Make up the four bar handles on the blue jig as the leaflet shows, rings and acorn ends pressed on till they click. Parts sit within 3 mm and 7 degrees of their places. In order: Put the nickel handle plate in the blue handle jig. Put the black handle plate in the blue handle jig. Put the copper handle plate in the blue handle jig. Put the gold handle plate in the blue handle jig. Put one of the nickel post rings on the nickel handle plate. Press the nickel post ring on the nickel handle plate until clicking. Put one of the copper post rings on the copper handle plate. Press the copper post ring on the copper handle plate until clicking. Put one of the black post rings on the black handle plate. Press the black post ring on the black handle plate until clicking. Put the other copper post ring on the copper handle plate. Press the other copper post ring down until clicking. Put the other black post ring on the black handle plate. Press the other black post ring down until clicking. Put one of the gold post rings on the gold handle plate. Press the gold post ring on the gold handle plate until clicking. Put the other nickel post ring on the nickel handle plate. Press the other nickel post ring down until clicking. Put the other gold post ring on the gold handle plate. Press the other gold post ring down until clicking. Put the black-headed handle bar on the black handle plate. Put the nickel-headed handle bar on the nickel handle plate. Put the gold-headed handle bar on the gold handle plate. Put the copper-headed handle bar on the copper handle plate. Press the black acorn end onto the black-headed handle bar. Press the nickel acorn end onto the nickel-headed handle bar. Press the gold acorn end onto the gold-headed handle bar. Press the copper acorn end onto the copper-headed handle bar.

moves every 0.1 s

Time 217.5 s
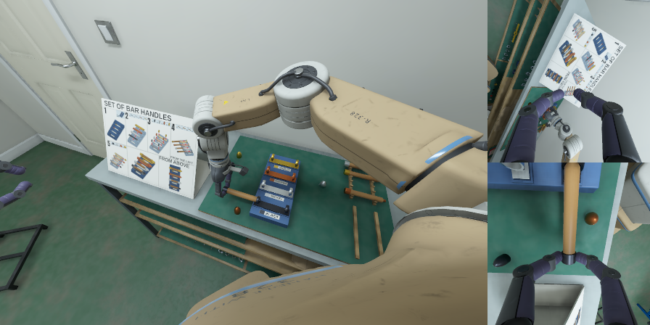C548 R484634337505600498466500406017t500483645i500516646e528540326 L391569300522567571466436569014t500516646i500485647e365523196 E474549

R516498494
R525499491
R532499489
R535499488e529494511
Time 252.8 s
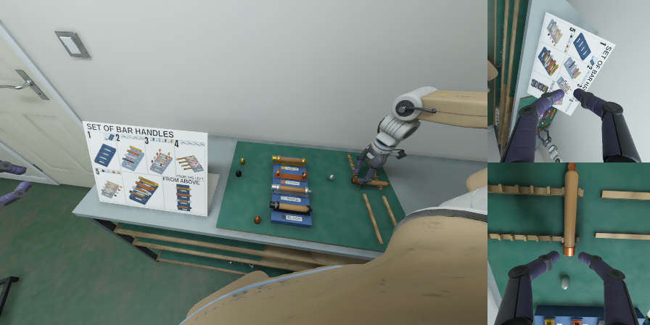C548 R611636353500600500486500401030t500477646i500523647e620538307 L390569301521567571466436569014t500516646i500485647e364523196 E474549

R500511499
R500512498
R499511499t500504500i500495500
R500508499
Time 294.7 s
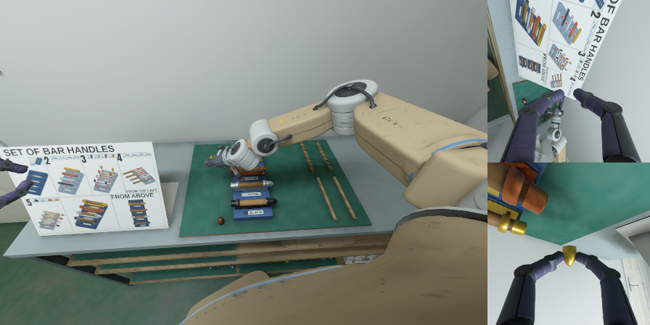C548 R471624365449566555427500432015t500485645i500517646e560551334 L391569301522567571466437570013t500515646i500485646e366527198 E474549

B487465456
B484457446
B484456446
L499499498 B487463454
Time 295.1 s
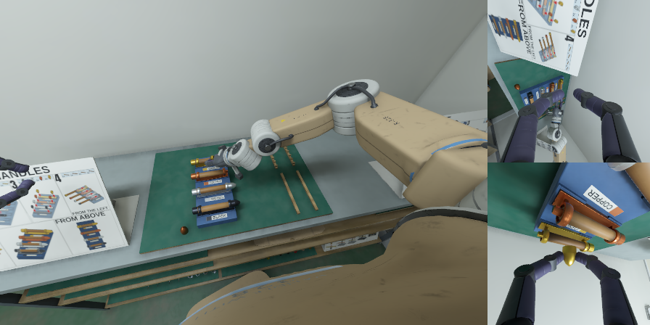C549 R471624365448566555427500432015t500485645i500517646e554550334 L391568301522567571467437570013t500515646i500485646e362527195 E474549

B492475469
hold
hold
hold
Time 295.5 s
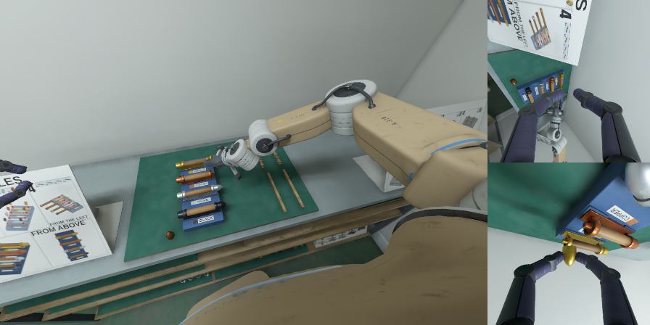C548 R470624365449566555427500431015t500485645i500517646e558551334 L391569301522567571466437570013t500515646i500485646e365528198 E474549

hold
hold
hold
hold
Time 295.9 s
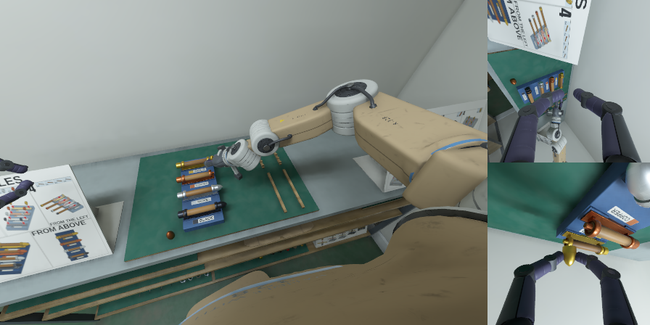C548 R471624365449566555427500431015t500485645i500517646e558550334 L391568301522567571466437570013t500515646i500485646e364527198 E474549

hold
R503501504499501501500 L506494508t500495500i500504500
R505504509496503504500 L513489518501500501500
R506504509491507508500t500529484i500458472 L522490531502500502500t500494500i500505500
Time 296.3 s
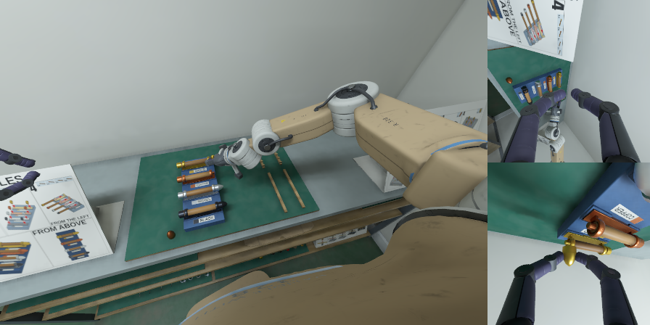C548 R471625367448566554426497433015t500485645i500517646e560551334 L393567305522567571467436570007t500512646i500488646e365526202 E474549

R504502505485511512500 L527494540503500503500t500494500i500505500
R503501503479515516500 L531497547503500503500t500495500i500505500
R503500504474519519500 L532497551504500503500t500496500i500505500
R504500504470522521500e510511497 L534498553504500504500t500497498i500504498
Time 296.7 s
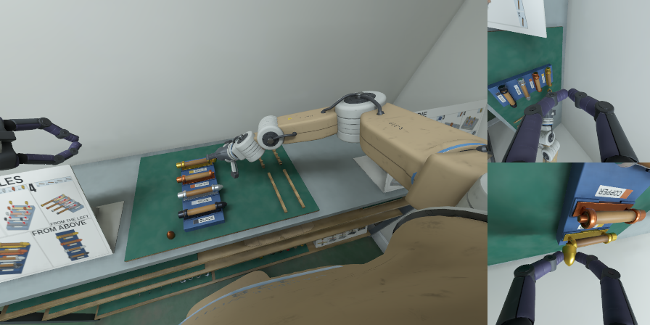C548 R472627368444569546418464455015t500485645i500517646e564555333 L404565323520565574469433567000t500506647i500492647e368523222 E474549

R503501504468523521500e508509497 L535499553504500504500t500486493i500519490
R503501504467524519500 L535498552505500504500t500491496i500512495
R503501505466524518500 L533500551505500504500t500496499i500505499e533498549
R503501504466525516500 L531508549505500504500t500497499
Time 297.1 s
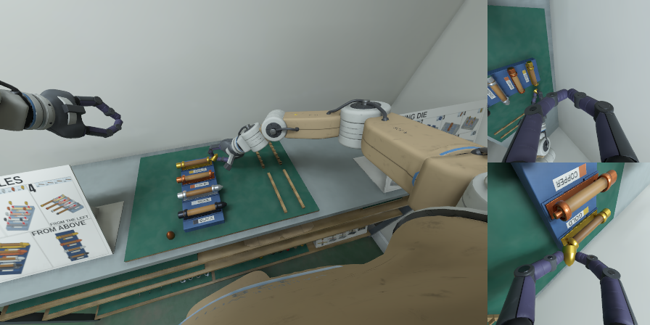C549 R473628370438572531429431516015t500485645i500516646e567559331 L420566348516562577474427564000t500505646i500492647e380521243 E474549

R503501504465525515500 L528518545505500504500i500505498
R502501504465525513500 L520537530504500503500t500497498
R502501504465524511500 L510552514504500504500
R501501502468522509500 L503562504505500504500i500504498
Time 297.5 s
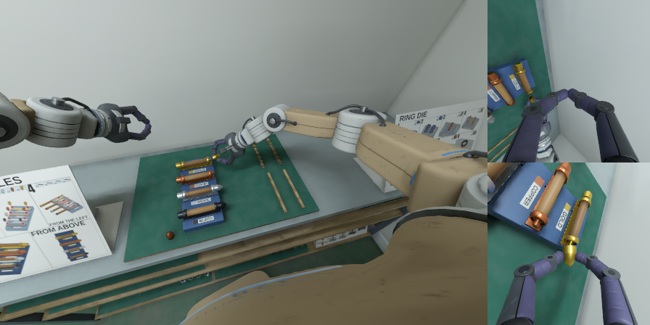C549 R473629372433573517457444570015t500485645i500516646e565563330 L427583360514559580479423560000t500506646i500493647e389530255 E474549

R500500501473518507500 L500561501505500504500
R501501502480514504500 L501562500505500503500
R501502503486509502500 L501562500504500504500e512539505
R500507504493505501500 L501562500504500504500
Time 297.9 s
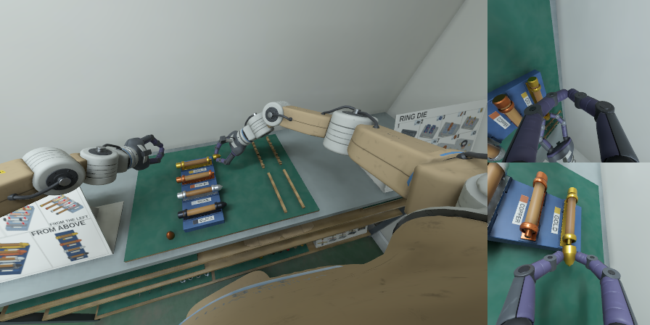C549 R474630374432572510474463589015t500485645i500516646e561564329 L428609361511555582483419557000t500506646i500492647e392547257 E474549

R498510503 L501560500504500504500t500497499
R498508501 L502555500504500503500
L503545500503499502500
L506532500
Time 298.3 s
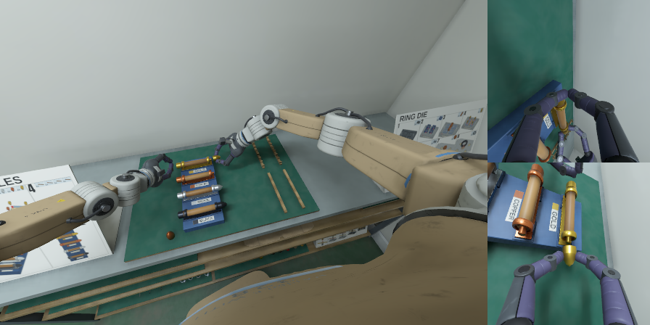C549 R473634375432572510475464590015t500485645i500516646e557565329 L429630362509553585485417553000t500506646i500492647e400562258 E474549

R501498498 L508521500501500501500
L506510499t500498498
hold
Lt500487493i500518490
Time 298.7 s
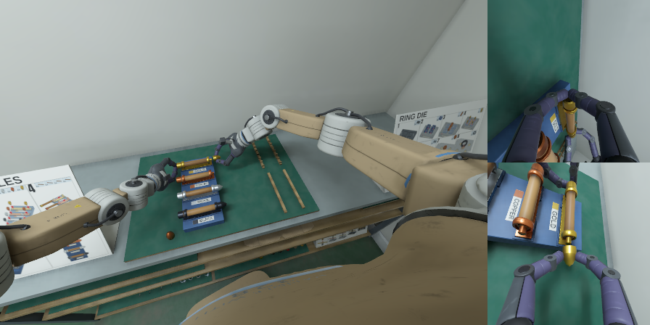C549 R473634375432572510475464590015t500485645i500516646e557565329 L431635363509552585486416553000t500506645i500493646e405567259 E474549

Lt500482490i500525485
Lt500484492i500522488
Lt500482490i500526484
R499498497 L499498498t500479488i500530481
L498498497t500477486i500534477
R499497497 Lt500474483i500538473
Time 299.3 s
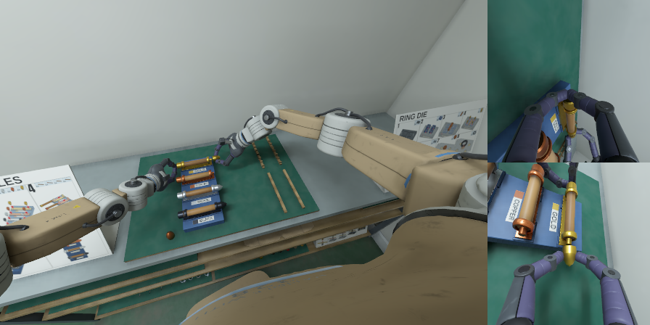C549 R473634375432572510475464590015t500485645i500516646e557565329 L430635362509552585486416553000t500504645i500494646e405567259 E474549

Lt500472481i500541469
Lt500475483i500537473
Lt500481488i500530481
Lt500487492i500521488
Lt500494496i500512494
Lt500500499i500502499
Lt500501499i500500499
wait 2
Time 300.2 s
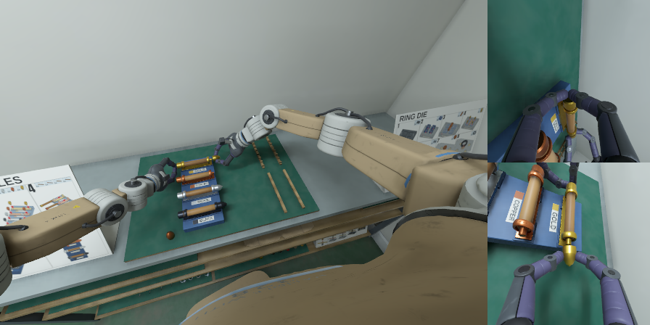C549 R473634375432572510475464590015t500485645i500516646e557565329 L430635362509552585486416553000t500507644i500492645e404566259 E474549

hold
R500499497500502501500 L502498499t500503501i500498502
R499500496500503502500 L503498500
R498500496 L503498500t500502501i500500501
R496499496 L502498499i500503500
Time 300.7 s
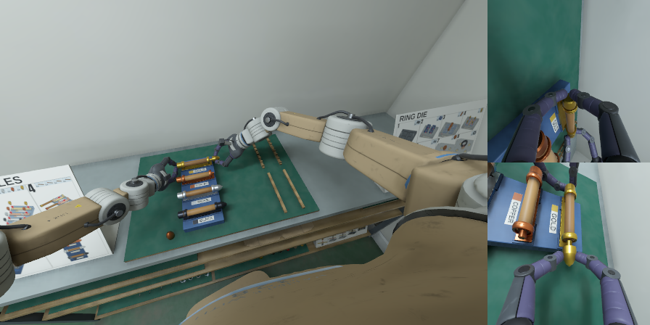C549 R472634374431571512478464590015t500485645i500516646e559566328 L431635363509552585486416553002t500509645i500491647e405567259 E474549

R493498496 L502498499t500499501
R492498496 L503498499t500501500i500503499
Lt500489495i500519490
Lt500478487i500533478
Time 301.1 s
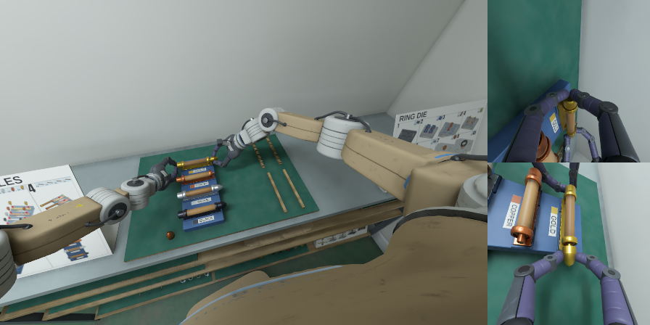C549 R471634374431571512478464590015t500485645i500516646e557567328 L431635363508552585486416553000t500508645i500494646e406567259 E474549

Lt500472482i500539469
Lt500474483
hold
R494498496 L506498498
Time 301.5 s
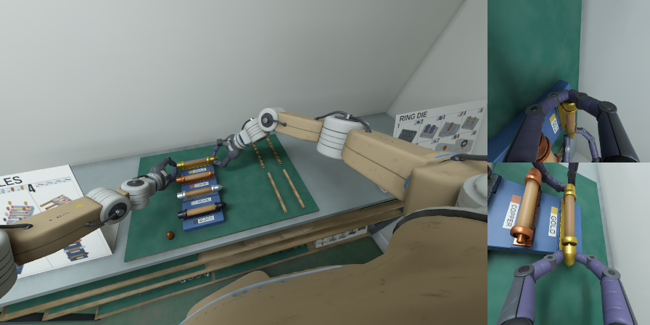C549 R471634374431571512478464590015t500485645i500516646e557567328 L431635363508552585486416553000t500506644i500496645e406567259 E474549

R492498496 L508498498
R491497495 L510497499i500538470
R490497495 L511497499
L511497499
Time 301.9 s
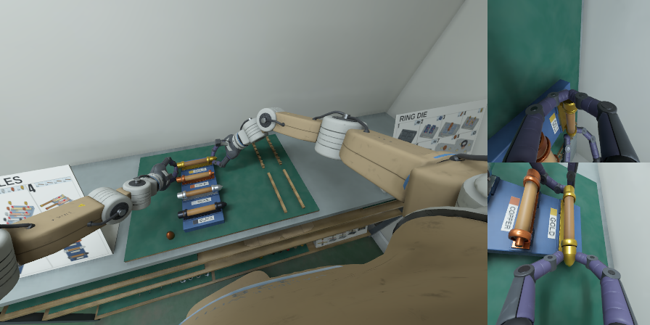C549 R469634374432572512478464591015t500485645i500516646e556566328 L432635363507552585486416553000t500506644i500496645e406567260 E474549

hold
R493498495
hold
Rt500522490i500466481
R496498496t500508497i500487495 L504497498
R498498496t500499500i500501500 L498497497
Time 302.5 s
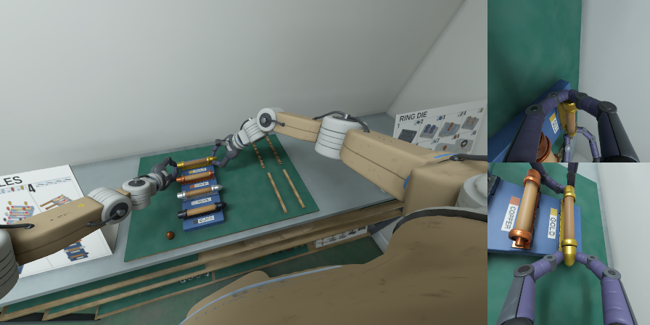C549 R469634374431572512478464590017t500484645i500517646e556566328 L432635363508552585486416553000t500506644i500496645e406567259 E474549

R499498497t500497500i500503500 L496497497
R499498497499500501500t500495500i500504500 L495498497t500475484i500538471
Rt500493500i500506500 L494498497t500482490i500529481
R501498498500500500500 L493496496t500497498i500508495
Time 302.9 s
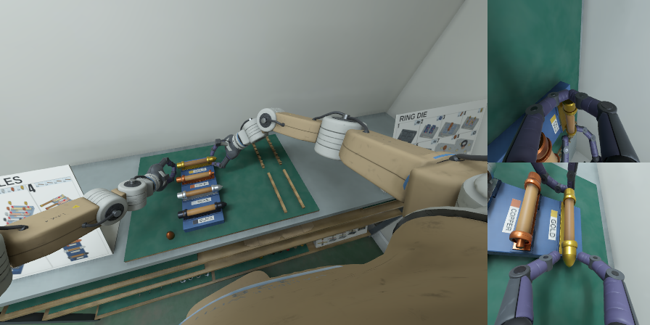C549 R469634373430571511478464591029t500477645i500523646e556567328 L430634362509552585486416553000t500506644i500496645e404567259 E474549

R504494499 L490486495t500508502i500491501
R506489499t500498500 L486474495500500499500t500509502i500489501
R504481498501499500500 L487458496498500498500i500491502
R501476495502497500500e506487506 L491448497497500497500e478463499
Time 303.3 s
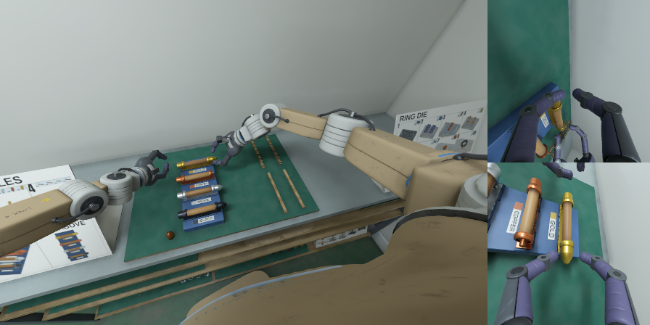C549 R471630373430571511478463590034t500475646i500525646e559565329 L425625361509553584485417554011t500514646i500487646e396560257 E474549

R499476492506491499500 L495440498497500496500e481459498
R496479488511484499500 L498437498497500496500e487459500
R492483480516476498500 L500433499496500496500
R490488472520471498500 L501435499496500496500
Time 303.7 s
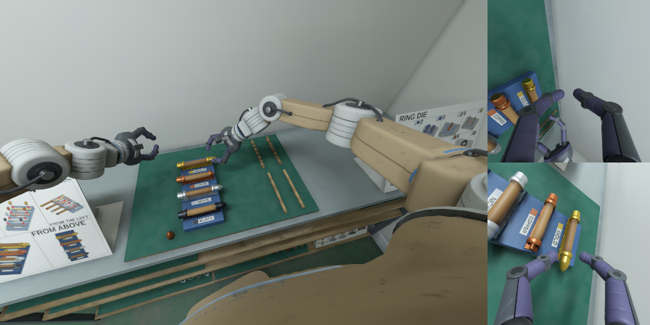C549 R468622367430571506455449573034t500474646i500525646e562560331 L424597361512556582480421557013t500515646i500485647e389543256 E474549

R487492465523466498500 L500433499496500496500
R485495461525463499500 L499436496496500496500
R484497460526462499500 L491444484496500496500
R484498461526463499500 L483456470496500497500
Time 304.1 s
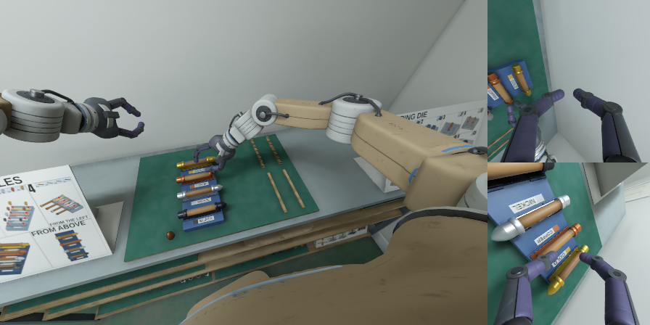C549 R463620354430572496430434527034t500474646i500525646e560557332 L423575358515559580476424560013t500515646i500485647e387528253 E474549

R483498459527462500500 L475472456496500497500
R484498459526462500500 L471489448496500496500
R484498459526461500500e476485501 L468498444496500496500e469498453
R484498461525462500500e473483500 L469500444495500496500
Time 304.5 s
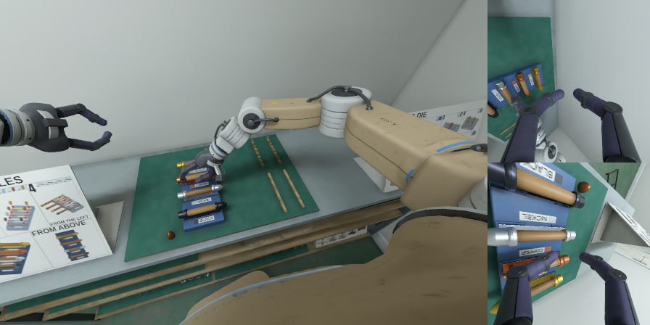C549 R456620336436575486436438455034t500474646i500525646e554553333 L410569336518562577472429564013t500515646i500485647e374524236 E474549

R484498461525461500500e469483498 L469500444495500496500
R485498459525461500500e467483496 L470499443495500496500
R485498460524461500500 L470499445496500497500
R485498460524461500500 L472499447496500497500
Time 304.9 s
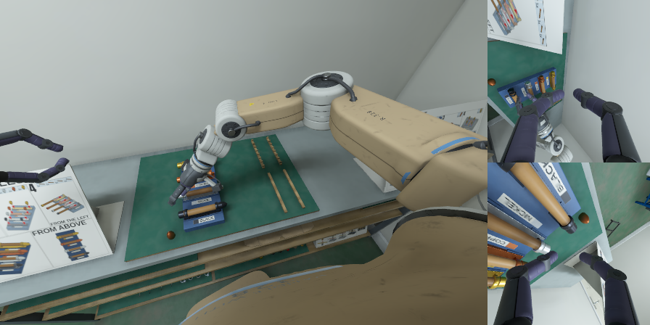C548 R449621319445582480476462411034t500474646i500525646e542545332 L397569314520565574468433567013t500515646i500485647e366525213 E474549

R485500462523462500500 L476500455496500497500
R486502462522462500500 L481499463
R489507469519467499500 L490499479
R491513476516471499500 L497499492
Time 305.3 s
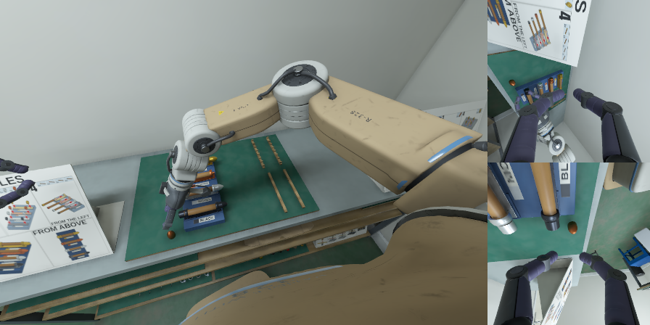C548 R444623305456588481525491404034t500474646i500525646e527539326 L391569301522566572466436569013t500515646i500485647e365528198 E474549

R495516485511479499500 L501499499
R497518490508485500500
R499520493504493500500
R500520495
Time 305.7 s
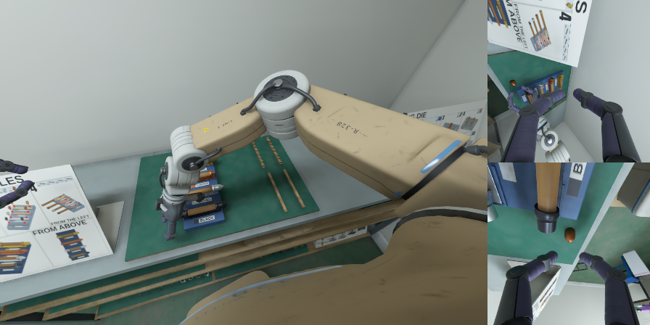C548 R442632301461590481542499409034t500474646i500525646e519541320 L391569301522566572466436569013t500515646i500485647e365528198 E474549

R501512497
R502504499
hold
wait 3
R502498500 L502498500
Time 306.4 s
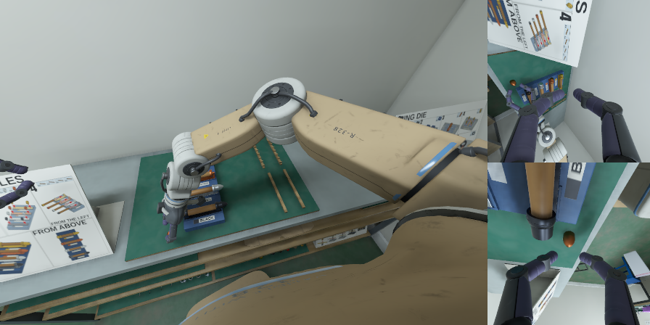C548 R442634301461590481542500409034t500474646i500525646e518544320 L391569301522566572466436569013t500515646i500485647e365528198 E474549

R502498501 L503498501
R502499501
hold
L502499499
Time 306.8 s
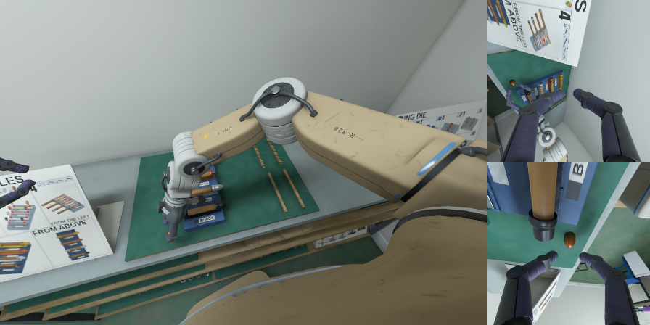C548 R442634301460590481542500409034t500474646i500525646e519544320 L391569302522566572466436569013t500515646i500485647e365528198 E474549

hold
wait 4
R503502499
R503507499501499500500
R503511499
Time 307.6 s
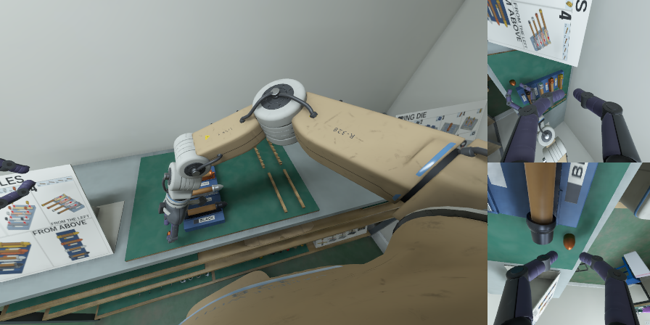C548 R442635301461590481542500409034t500474646i500525646e519545320 L391569302522566572466436569013t500515646i500485647e365528198 E474549

R502513499
R501513499
R502512499t500504500i500496500
R502508499
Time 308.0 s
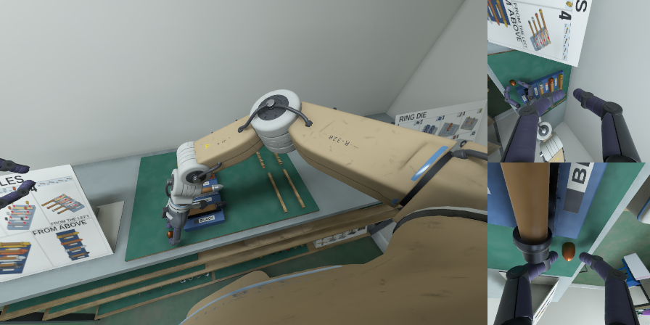C548 R443642301461590482543500410032t500475646i500524646e518549318 L391569302522566572466436569013t500515646i500485647e365528198 E474549

R501504499t500504500i500496500
R501501499t500504500i500496500
Ri500496500
Rt500504500i500496500
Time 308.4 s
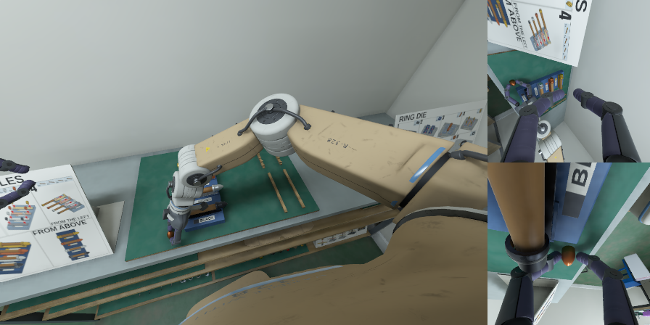C548 R443643301461590482543500410022t500480646i500519646e518550318 L391569302522566572466436569013t500515646i500485647e365528198 E474549

Rt500504500i500496500
Rt500499500i500499500
Rt500510496i500483493
Rt500522490i500468483 L502497500t500495500i500505500
R501495500t500530484i500459474e497495499 L506494504
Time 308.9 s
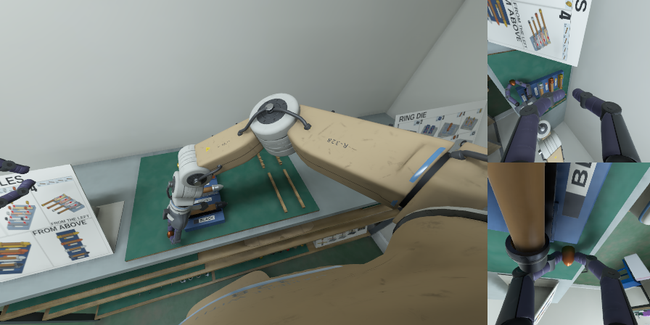C548 R443643301461590482543500410016t500483645i500515645e518550318 L391569302522566572466436569008t500513646i500487647e365528198 E474549

R502490500i500461475 L512491510t500495500i500506500
R503481501499501500500t500530484i500460474 L519491517t500495500i500506500
R503473502498502500500t500529484 L525493523501501501500t500495500i500506500
R504474502496508500500 L530496528502502501500t500499500i500502499
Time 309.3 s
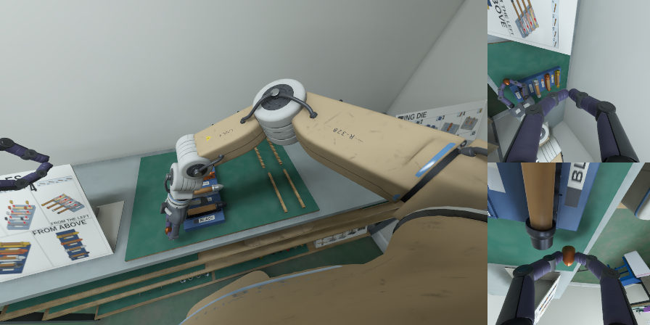C548 R443635302460590481540499409015t500484645i500515645e519545320 L399566310522566572467436569000t500507646i500493647e365525207 E474549

R504478502493515500500 L533497531503502501500t500492496i500514493e507492537
R504476503488523501500 L536498534503502502500t500488494i500519490
R506473506484530501500 L537498535503502502500t500486493i500521489
R511473513480534500500 L536499535503502502500t500493497i500511495
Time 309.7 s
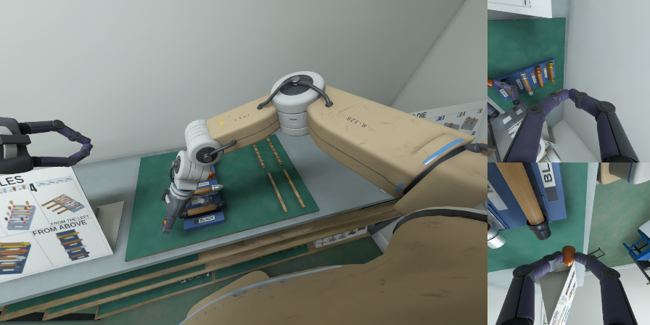C548 R444625304453586481505481402015t500484645i500515645e527543325 L413566324523564573471433568000t500506645i500495646e369522223 E474549

R516475520477537500500 L536498535t500498499i500504499
R519483525475538500500e541509516 L536500534503501501500
R522492529474538500500 L535505533503502502500t500498499i500504498
R522497530473536500500 L528518526503502502500e517509529
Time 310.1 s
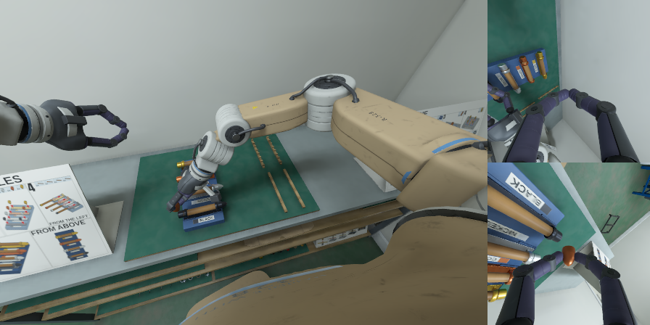C549 R452619315442579480457449425015t500484645i500515645e543546332 L427567339524562574474430567000t500507646i500494647e377521240 E474549

R522499531472535500500 L520532519504502502500
R523500532470535500500 L511543510i500504498
R522500531469534500500 L504548503503501501500
R522499531468533500500 L502548500503502501500
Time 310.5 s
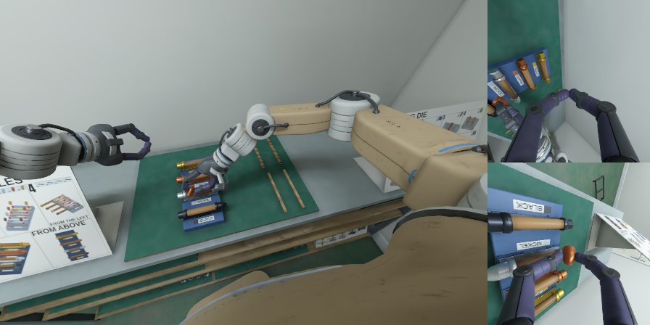C549 R460619328432570479432429483015t500484645i500515645e559555332 L431586343524560576477427565000t500507646i500494646e380532246 E474549

R522500531467532500500 L502550499503502502500
R522500530467530500500 L502549500504502502500i500504498
R522500531466530499500 L502550500
R522499531465529499500 L501549500503502501500e508532503
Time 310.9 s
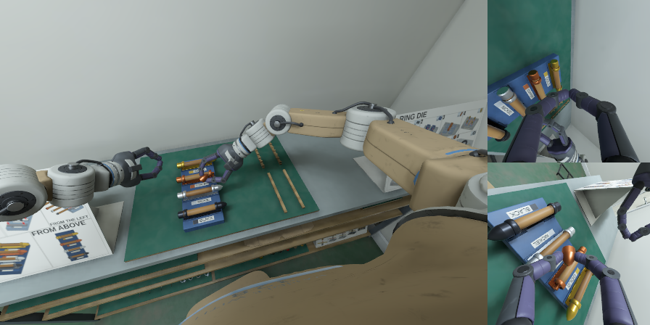C549 R468620340424562479435435539015t500484645i500515645e570561330 L432605344525558577480425563000t500507646i500494646e381546247 E474549

R521500530464527500500 L501548500503502502500t500498498
R520503529464525500500 L502546500503502502500
R519506526466523500500 L502543499503501501500t500498499
R515510519471519500500 L503536499
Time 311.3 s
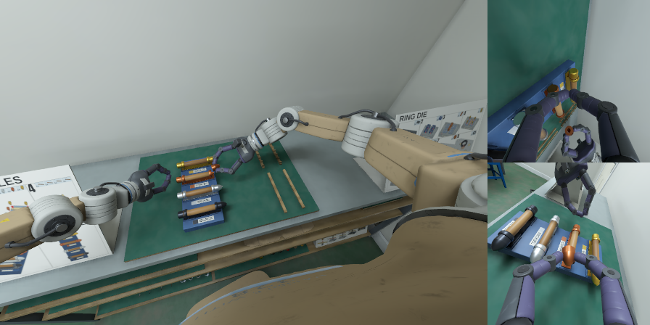C549 R477622354416551479462473589015t500484645i500515645e572565328 L433626344526556579484422561000t500508645i500495646e385558247 E474549

R510514513476515500500 L505529500502500500500i500503499
R505518509484510500500 L507520501
R503522505491505500500 L507513500
R500521502497502500500 L505505500
